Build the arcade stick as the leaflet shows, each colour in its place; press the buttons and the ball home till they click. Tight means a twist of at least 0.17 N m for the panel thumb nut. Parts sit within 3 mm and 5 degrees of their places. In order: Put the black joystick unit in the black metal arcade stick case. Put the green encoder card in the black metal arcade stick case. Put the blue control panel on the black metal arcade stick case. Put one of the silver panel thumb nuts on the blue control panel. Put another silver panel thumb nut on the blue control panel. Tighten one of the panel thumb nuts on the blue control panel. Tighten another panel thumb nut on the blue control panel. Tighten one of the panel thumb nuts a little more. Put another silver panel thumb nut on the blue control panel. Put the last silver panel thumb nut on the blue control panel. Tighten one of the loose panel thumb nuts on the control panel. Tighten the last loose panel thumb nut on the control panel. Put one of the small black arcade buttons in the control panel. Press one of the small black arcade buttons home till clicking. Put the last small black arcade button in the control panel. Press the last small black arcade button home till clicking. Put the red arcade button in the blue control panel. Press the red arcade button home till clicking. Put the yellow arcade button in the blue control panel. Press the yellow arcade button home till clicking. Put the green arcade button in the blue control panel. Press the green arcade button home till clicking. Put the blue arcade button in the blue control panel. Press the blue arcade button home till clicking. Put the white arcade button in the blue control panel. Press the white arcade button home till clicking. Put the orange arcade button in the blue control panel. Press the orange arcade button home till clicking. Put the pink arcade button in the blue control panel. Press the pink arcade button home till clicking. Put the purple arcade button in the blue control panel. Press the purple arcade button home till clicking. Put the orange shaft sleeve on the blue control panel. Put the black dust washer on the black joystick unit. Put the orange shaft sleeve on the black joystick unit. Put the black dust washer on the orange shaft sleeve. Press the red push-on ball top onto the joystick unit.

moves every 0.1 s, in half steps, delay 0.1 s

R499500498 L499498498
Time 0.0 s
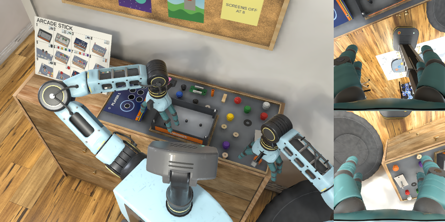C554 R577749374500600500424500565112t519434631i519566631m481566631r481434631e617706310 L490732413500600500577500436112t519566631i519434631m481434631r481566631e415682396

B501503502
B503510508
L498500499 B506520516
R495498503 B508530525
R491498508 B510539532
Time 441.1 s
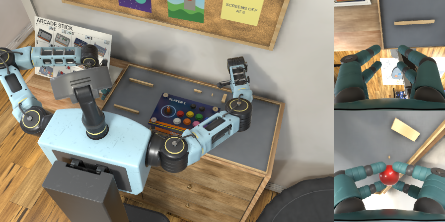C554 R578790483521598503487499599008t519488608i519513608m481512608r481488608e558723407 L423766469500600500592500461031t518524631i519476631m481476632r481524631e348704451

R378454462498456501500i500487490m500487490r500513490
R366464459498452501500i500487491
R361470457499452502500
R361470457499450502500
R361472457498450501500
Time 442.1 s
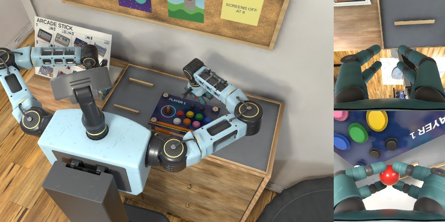C554 R529777469516598515433500574007t519488607i519512607m481512608r481488608e564715398 L423766469500600500592500461031t518524631i519476631m481476632r481524631e348704451

R361472457499450502500
R362476457499450502500
R370484460499452502500
R401506469498464501500
R435524479498476501500
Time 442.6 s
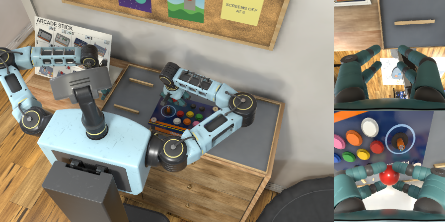C554 R504772462511598519413500549007t519488607i519512607m481512608r481488608e559713405 L423766469500600500592500461031t518524631i519476631m481476632r481524631e349703451

R466526488
R485518494499494502500t500505498i500491495m500491493r500509494
Ri500492495r500508494
hold
Rt500505497
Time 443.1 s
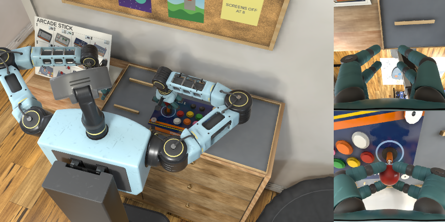C554 R498776460509598519409500542008t519488608i519512608m481512608r481488608e557714409 L423766469500600500592500461031t518524631i519476631m481476632r481524631e348703451

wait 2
R501500498
R499502496
R499506496
R499510496
R499514498
R499514498
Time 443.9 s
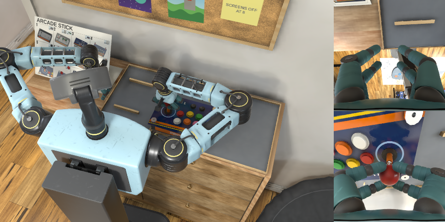C554 R497777460509598519409500542008t519488608i519512608m481512608r481488608e557715409 L423766469500600500592500461031t518524631i519476631m481476632r481524631e348703451

R501516498
R501516498
R501518498t500505496i500491493r500509493
Rt500506495i500489492m500489491r500511492
Rt500505497i500491494m500491493r500508494
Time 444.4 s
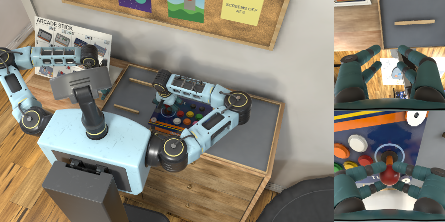C554 R497780460509598519409500542008t519488608i519512608m481512608r481488608e556716409 L423766469500600500592500461031t518524631i519476631m481476632r481524631e348703451

Rt500506497i500490494m500490492r500510493
Rt500507496i500489493m500489491r500511492
Rt500508494i500488491m500487489r500513490
Rt500508495
hold
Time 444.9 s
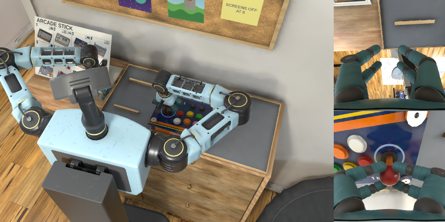C554 R497780460509598519409500542008t519488608i519512608m481512608r481488607e556716409 L423766469500600500592500461031t518524631i519476631m481476632r481524631e348703451

R501506496
R501510496
R501514496
R501516496
R501516496
hold
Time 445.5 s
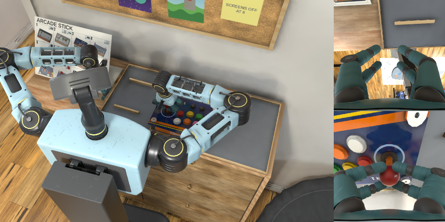C554 R497781460509598519409500542007t519488607i519512607m481511607r481489607e557717409 L422766469500600500592500461031t518524631i519476631m481476632r481524631e348703451

Rt500508494i500488491m500488491r500512491
R499514496
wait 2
R499508496
R499502496
R499496496
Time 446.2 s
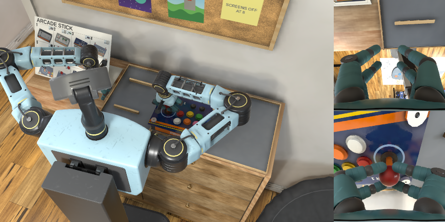C554 R497781460509598520409500542007t519489607i519512606m481511607r481489606e557717409 L422766469500600500592500461031t518524631i519476631m481476632r481524631e349703451

R499492496
hold
Rt500506496i500489493m500489493r500511493
Rt500507496i500488492m500488492r500511492
Rt500508495i500487491m500488491r500512491
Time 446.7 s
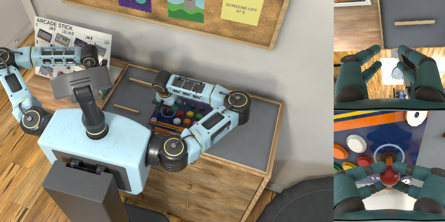C554 R497780460509598519409500542007t519488607i519512607m481512607r481489607e556717409 L423766469500600500592500461031t518524631i519476631m481476632r481524631e348703451

Ri500487490m500488490
R501496496t500508494
Rt500506496i500490493m500491493r500510493
Rt500502499i500496498m500497498r500503498
Rt500499500i500501500m500501500r500499500
Rt500497500i500503500m500503500r500497500
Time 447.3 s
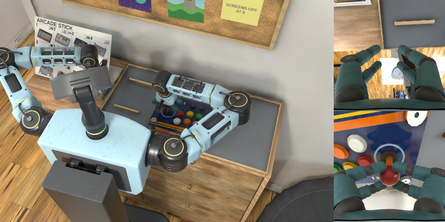C554 R497780460509598519409500542008t519488608i519512608m481512608r481488607e557716409 L423766469500600500592500461031t518524631i519476631m481476632r481524631e348703451

Rt500495500i500505500m500505500r500495500
Rt500486502i500513502m500514502r500486502
Rt500486502i500515502m500515502r500486502
Rt500492502i500509502m500509502r500491502
Ri500503501
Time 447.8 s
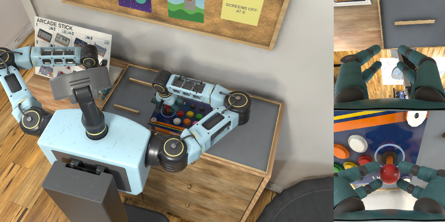C554 R497780460509598519409500542032t519475610i519524610m481523609r481477609e557716409 L423766469500600500592500461031t518524631i519476631m481476632r481524631e348703451

Rr500499501
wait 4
R501500496
hold
hold
hold
R501480498t500499502i500501502m500502502r500498502
R502460499e501476496
R513434498t500499501i500501501r500499501
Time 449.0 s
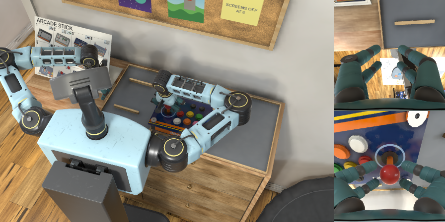C554 R498780460509598519409500542037t519473611i519527611m481526611r481473611e557716409 L423766469500600500592500461031t518524631i519476631m481476632r481524631e348703451

R530418496498500501500
R567426493495500503500
R603444491493500504500
R631464486491500503500
R646476487491500503500
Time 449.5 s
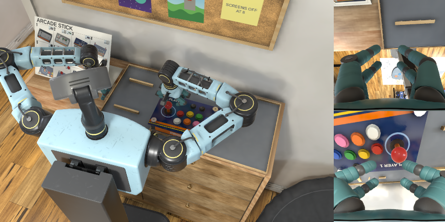C554 R505767460508598517409500542039t519472612i519528612m481528612r481472612e561711402 L422766469500600500592500461031t518524631i519476631m481476632r481524631e348703451

R650482486489500503500
R652484486489500503500e530508419
R652484486489500503500e520502433
R652482486489502503500
R652484486489502503500
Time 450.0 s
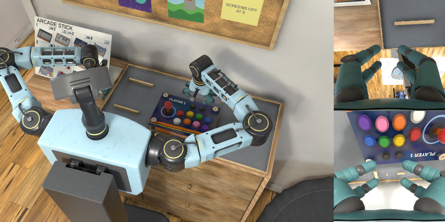C554 R533763458504599510409499541039t519472612i519528612m481528612r481472612e568713385 L423766469500600500592500461031t518524631i519476631m481476632r481524631e348703451

R652482486489502503500
R650484486489500503500
R646484487491500503500
R622486488491500502500
R595490488494500500500
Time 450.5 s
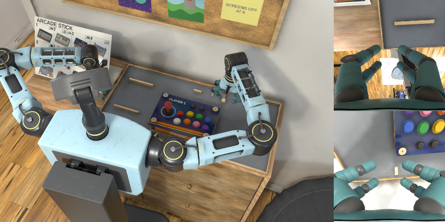C554 R562760455500600503409499542039t519472612i519528612m481528612r481472612e570714378 L423766469500600500592500461031t518524631i519476631m481476632r481524631e348704451

R559494492
hold
hold
hold
hold
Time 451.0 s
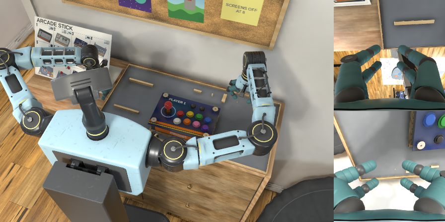C554 R575759454500600500409499541039t519472612i519528612m481528612r481472612e570714378 L423766469500600500592500461031t518524631i519476631m481476632r481524631e348704451

hold
hold
hold
R496498499
hold
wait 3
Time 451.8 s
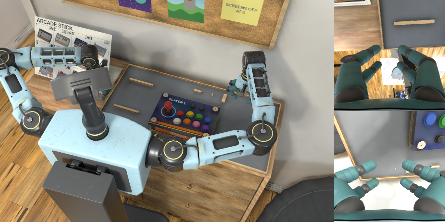C554 R575759454500600500409500542039t519472612i519528612m481528612r481472612e570714378 L423766469500600500592500461031t518524631i519476631m481476632r481524631e348704451

hold
hold
hold
hold
hold
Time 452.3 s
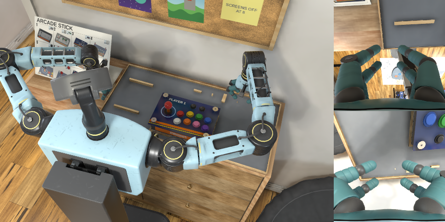C554 R575759454500600500409500542039t519472612i519528612m481528612r481472612e570714378 L423766469500600500592500461031t518524631i519476631m481476632r481524631e348704451

done
